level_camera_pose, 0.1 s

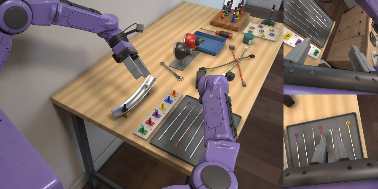R 275 663 676, 29 85 44, 83 0 -55, 20. L -1 521 703, 58 56 -59, -27 -55 -79, 94. Camera 742, 0 66 75, 100 0 0
R569666419529585544583500445020 L500630426558556441473445421094

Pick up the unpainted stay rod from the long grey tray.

R569667419529585544583500444020
